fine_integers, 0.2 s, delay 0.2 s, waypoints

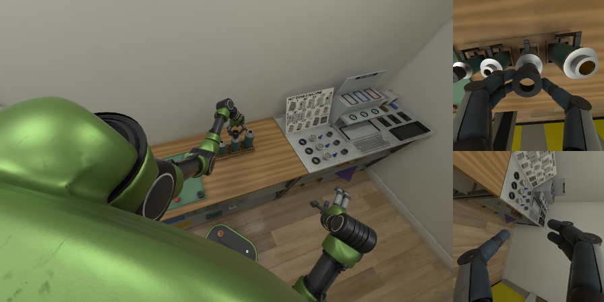R 460 -255 382, 89 -9 -45, 45 -4 89, 62, tips 0 -40 146, 12 39 147, -12 39 147. L 671 304 229, -1 0 -100, 58 -82 -1, 36, tips 0 26 145, 12 -27 146, -12 -26 146. Base. Head 31 58. Camera 95 35 1008, 46 27 -85, 51 -86 0
46034,-25451,38228,16038,14594,8933,6173,0,-3993,14564,1151,3890,14667,-1152,3890,14666,67109,30398,22920,-29922,-9502,174,3558,0,2619,14501,1152,-2680,14643,-1152,-2618,14640,0,0,0,5329,10049

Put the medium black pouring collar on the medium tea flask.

45988,-25409,38257,16037,14586,8953,6224,0,-4022,14566,1152,3928,14669,-1151,3928,14669,67547,30263,21935,-29784,-9876,-12,2057,0,1115,14092,1151,-1430,14266,-1152,-1382,14276,6,14,-10,5312,10050
